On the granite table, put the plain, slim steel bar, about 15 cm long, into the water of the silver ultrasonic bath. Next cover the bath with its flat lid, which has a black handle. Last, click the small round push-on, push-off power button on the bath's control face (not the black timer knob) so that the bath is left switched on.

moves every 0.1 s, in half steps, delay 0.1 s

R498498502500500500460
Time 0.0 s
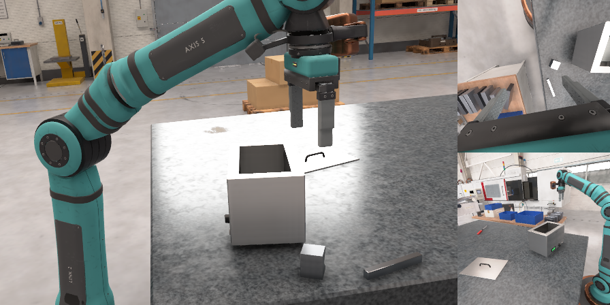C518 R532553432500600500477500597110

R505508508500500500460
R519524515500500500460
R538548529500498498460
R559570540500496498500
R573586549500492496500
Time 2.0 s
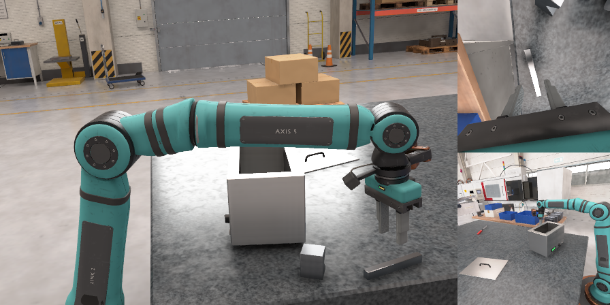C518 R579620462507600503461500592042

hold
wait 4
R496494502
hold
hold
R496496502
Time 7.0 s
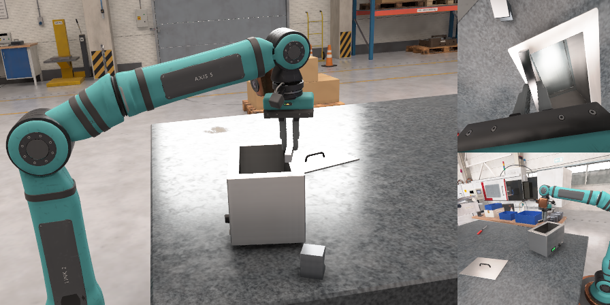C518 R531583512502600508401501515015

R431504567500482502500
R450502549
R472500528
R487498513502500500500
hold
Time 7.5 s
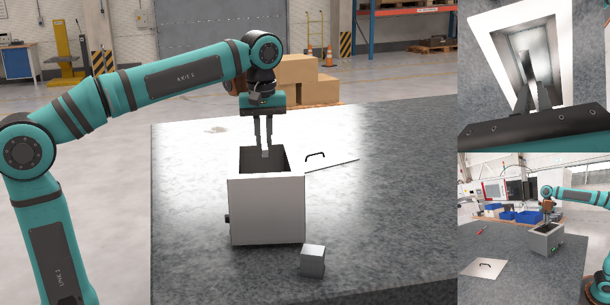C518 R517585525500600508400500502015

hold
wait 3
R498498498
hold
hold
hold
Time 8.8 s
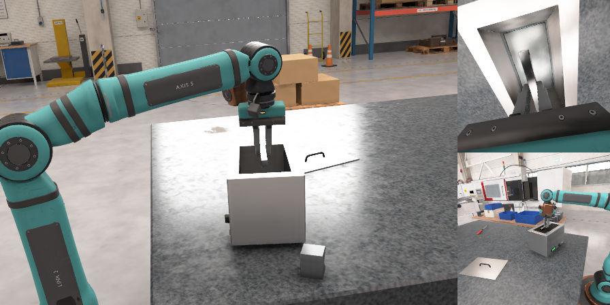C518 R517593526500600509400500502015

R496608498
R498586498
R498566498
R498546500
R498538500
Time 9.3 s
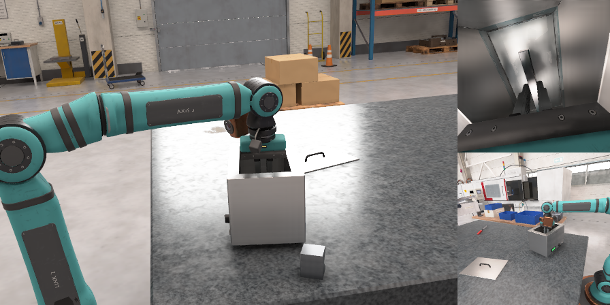C518 R517613525500600509400500502015

R498534500
R498530498
R498518498
hold
R498500500
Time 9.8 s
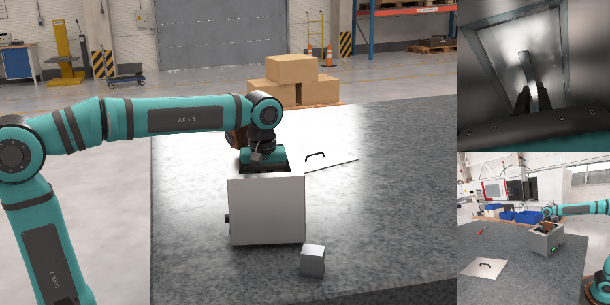C518 R517620525500600509400500502015

hold
hold
R498500500500500500515
hold
hold
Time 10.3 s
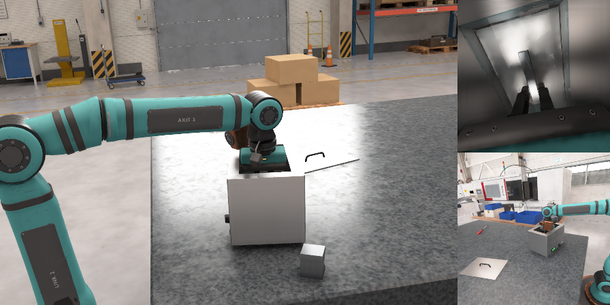C518 R517620525500600509400500502029

hold
R498488498
R498470498
R498444498
R498420500
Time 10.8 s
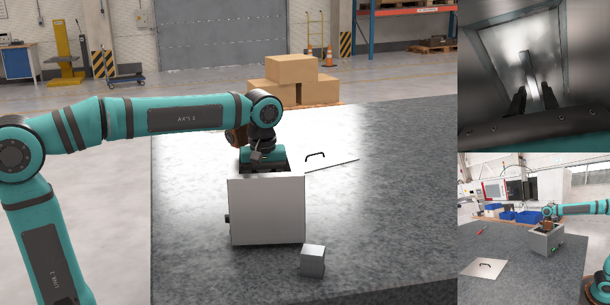C518 R517618525500600509400500502030

R498396500
R498376500
R503366510
R514368531502504498500
R527392564504512496500
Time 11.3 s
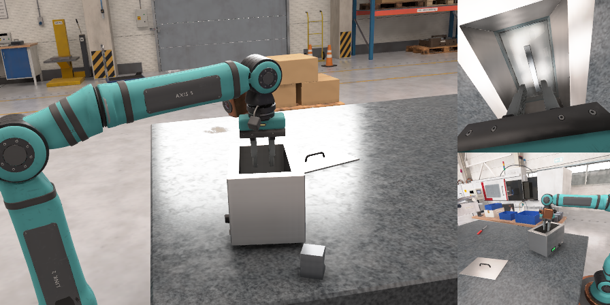C518 R517596526500600509400500502030

R541428597510520495500
R551468622515528491500
R558494635519534489500
R560510639521538487500
R560520637521540485500
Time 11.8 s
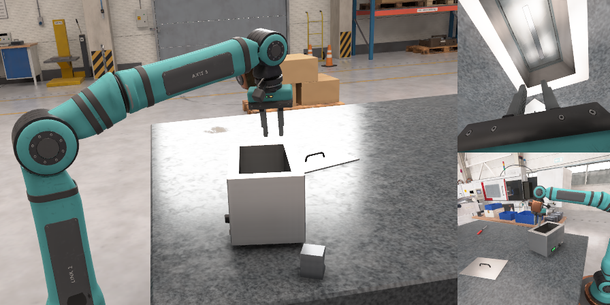C518 R527584547507598516402504519030

R560530635523540486500
R561538633523540486500
R561544631523540486500
R561550629523542486500
R559554627523542484500
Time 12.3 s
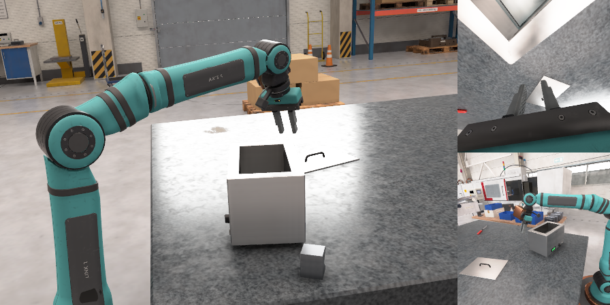C518 R540591574522594525412508547030

R557558626523542484500
R557558624523540484500
R557558624523540486500
R557558622523540486500
R557556622523540486500
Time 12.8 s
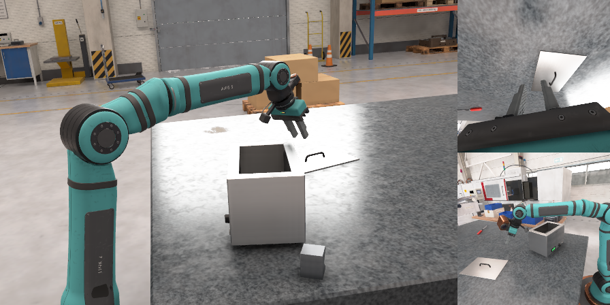C518 R553604602541586530432507573030

R557556620523538486500
R557556620521536485500
R554556616517530489500
R550554610513522491500
R541544593508512495500
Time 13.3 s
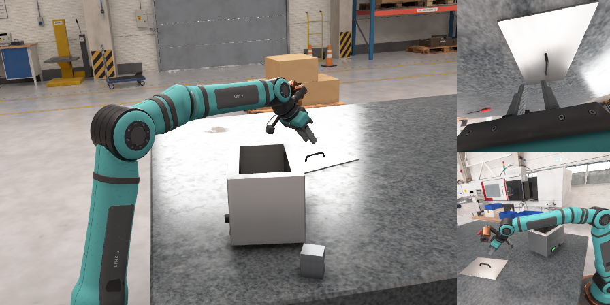C518 R564615625554579529451502587030

R531534570504506496500
R519518545
R508508523
hold
hold
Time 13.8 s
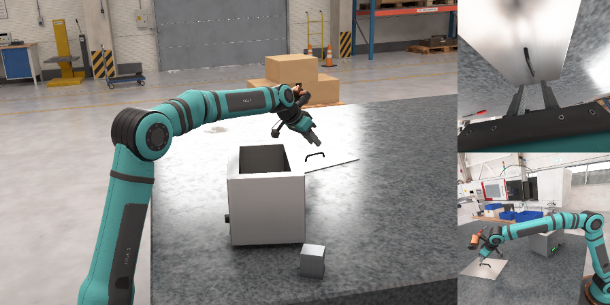C518 R569621637557577528455500589030

hold
hold
hold
hold
R500496496
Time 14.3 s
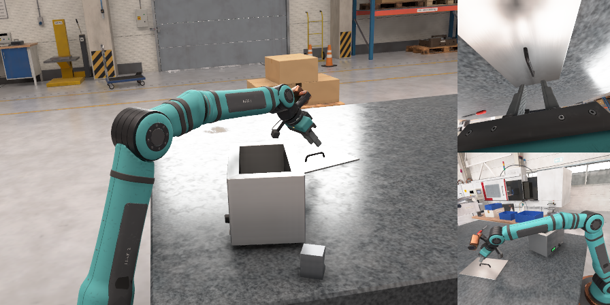C518 R569621637557577529455500589030

hold
hold
hold
hold
hold
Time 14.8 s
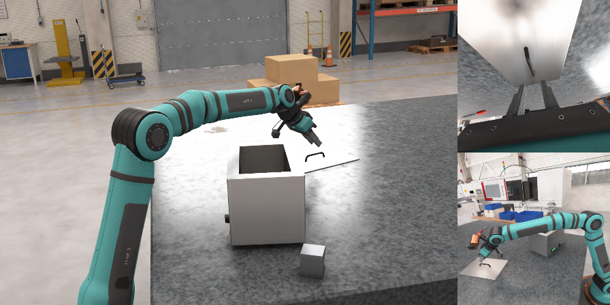C518 R569621637557577529455500589030

hold
hold
hold
hold
R498512498
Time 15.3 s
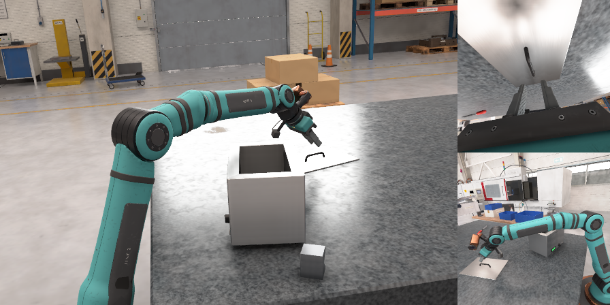C518 R569621637557577529455500589030

R496528498502502498500
R496544498
R496548498
R498544498
R498534498
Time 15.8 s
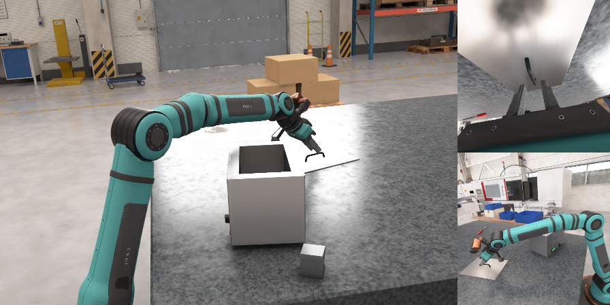C518 R569628637558576529455500589030

R498520498
hold
hold
R498496498500500500470
hold
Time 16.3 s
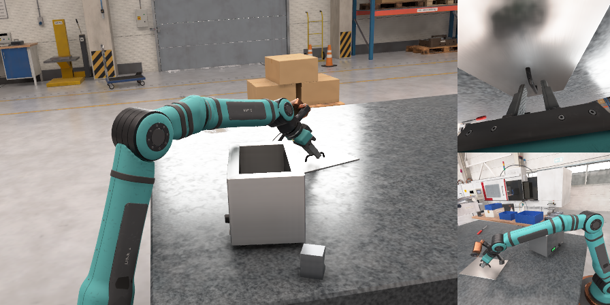C518 R569632637558576529455500589030

hold
hold
hold
hold
hold
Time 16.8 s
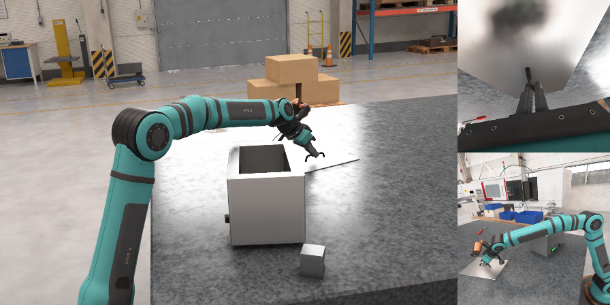C518 R569632637558576529455500589007

hold
hold
hold
hold
hold
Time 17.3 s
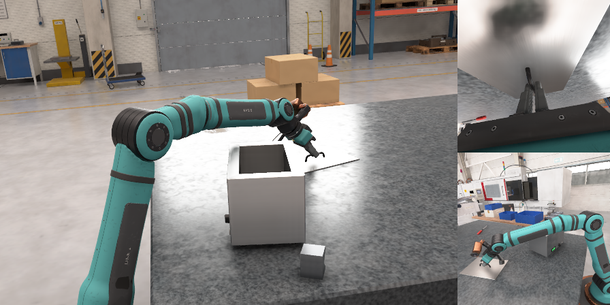C518 R569632637558576529455500589007

hold
hold
R498472498
R496446496500498500500
R488414475
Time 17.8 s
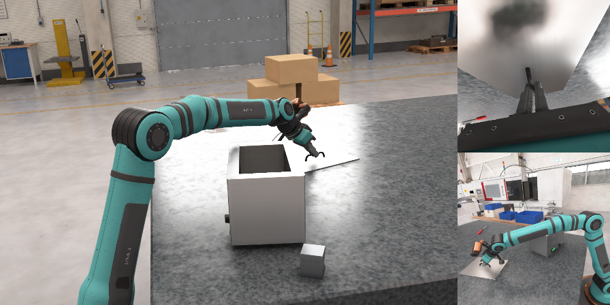C518 R569630637558577529455500589007

R476398448500494500500
R466394421502488500500
R457396405502482500500
R453404398500474500500
R451410396500466500500
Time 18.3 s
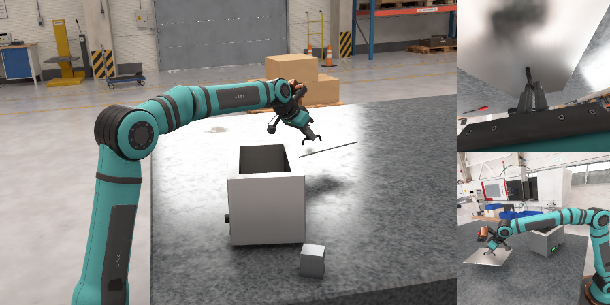C518 R563610623555576534447500585007

R451410398500460500500
R449410396500458500500
R449410398500458500500
R447410396500458500500
R448416392500456500500
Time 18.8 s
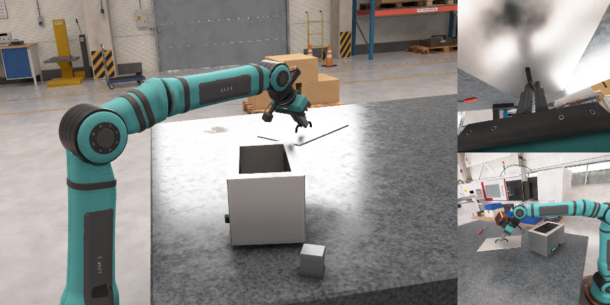C518 R554594604544576547427500568007

R446424386500456500500
R443438380500456500500
R441450375500458502500
R439466373498458502500
R437478369498458500500
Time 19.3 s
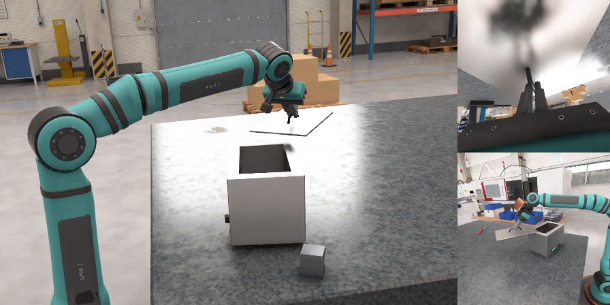C518 R542580581528576559410500543007

R437490367498456500500
R436496365498458500500
R438498365498460502500
R438500365498464502500
R440502365498470502500
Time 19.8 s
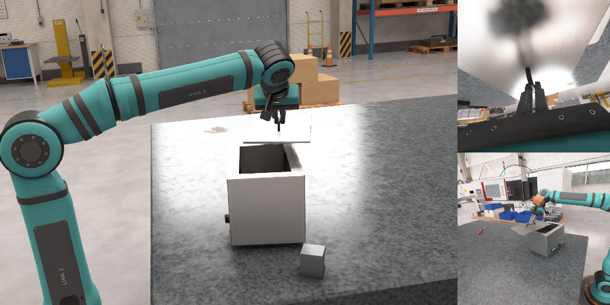C518 R530578554510576564401500514007

R439504367498478502500
R445512376
R452522390498494502500
R468534421
R480538450
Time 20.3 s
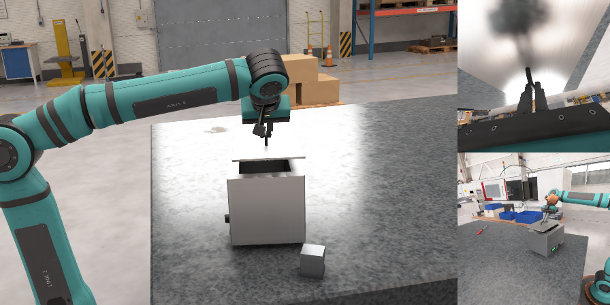C518 R518580529501576565400500502007

R492530477
hold
hold
R498500498
hold
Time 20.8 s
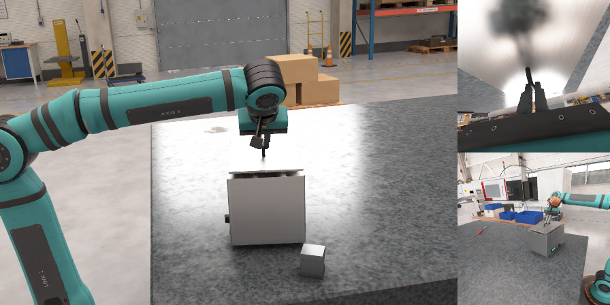C518 R517585525501577564400499501007

hold
hold
hold
R496498502
hold
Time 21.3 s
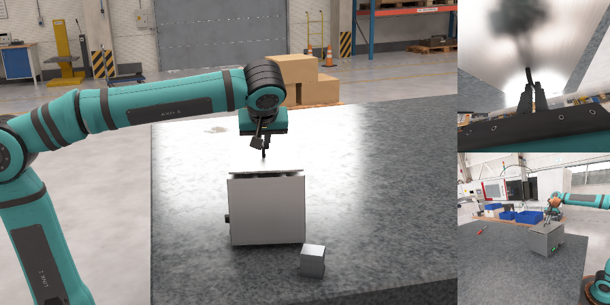C518 R517585524501577564400499502007

hold
R498498500
hold
hold
R498498500
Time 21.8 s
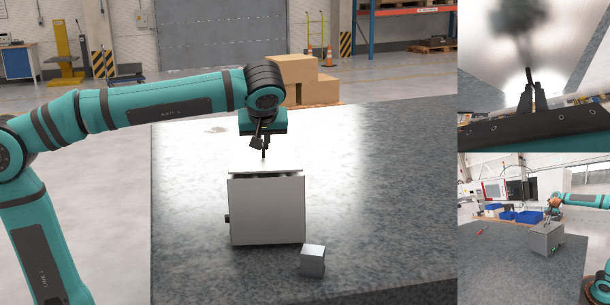C518 R517586525501577564400499502007

R498502500500500498500
R498504500
R498506498
R498506498
R498506498
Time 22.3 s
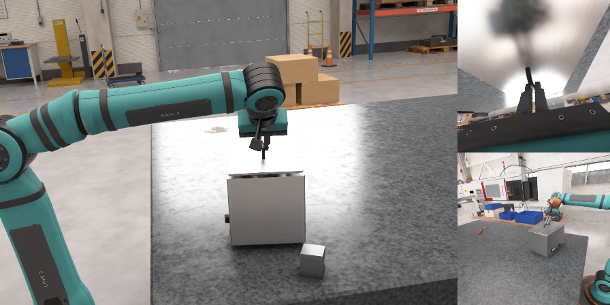C518 R517587525501577564400500502007

R498506500
R498506500
R498498500
hold
hold
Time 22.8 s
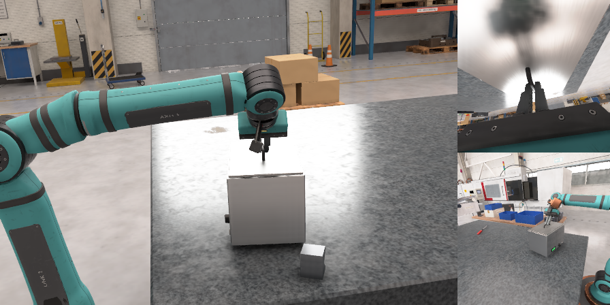C518 R517587525501576565400500501007

hold
hold
hold
R498498500500500500517
hold
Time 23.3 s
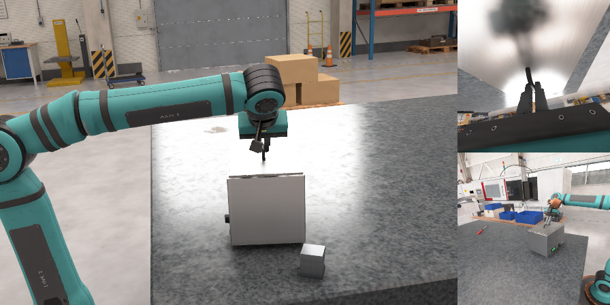C518 R517587525501576565400500502017

hold
hold
hold
R498484500
R498460498
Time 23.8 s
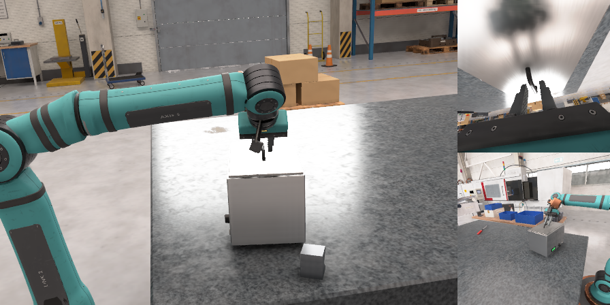C518 R517587525501576565400500502024

R477446488500506500500
R446444474500512500500
R419458462500524498500
R413476458502534496476
R423492462504542494500
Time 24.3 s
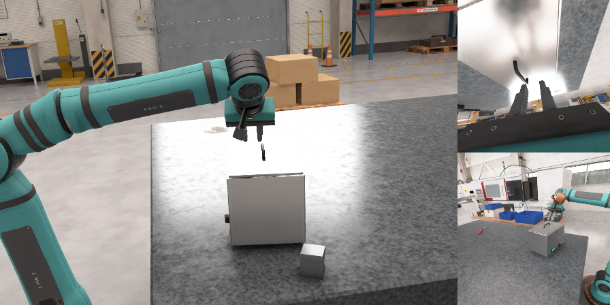C518 R509578521506576564400500510024

R432500465504548496500
R440502468504548496500
R440502468502550496500
R442504466502550494500
R440504466502550494500
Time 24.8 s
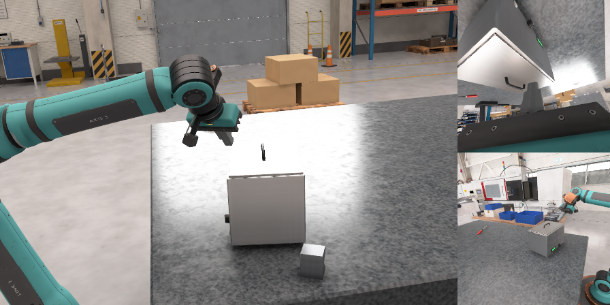C518 R496579514530574560409502542000

R444510464504548494500
R448520466504548494500
R456534469504548494500
R464546471504550496500
R474556474504550496500
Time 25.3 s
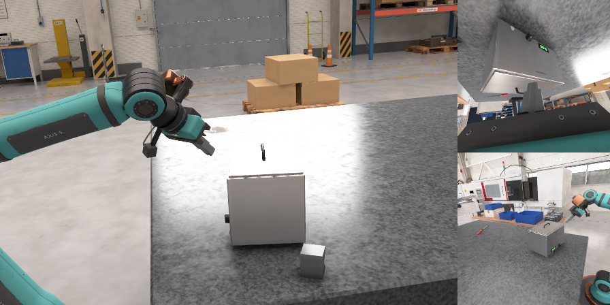C518 R485583507551571548429504570000

R485562479504550496500
R495566482502548494500
R503568484502548494500
R507568486504548496500
R509568489504550496500
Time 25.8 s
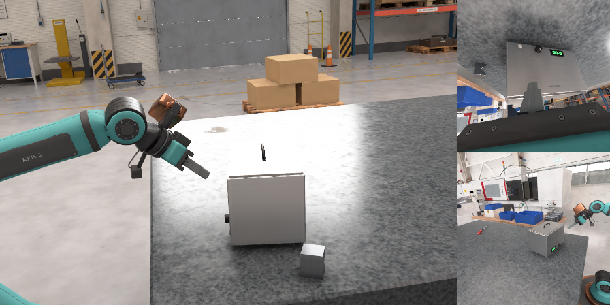C518 R483597502568568527461503592000

R513570491504550496500
R515574493504550494500
R517584493504546494500
R517600493504542494500
R516610495502532496500
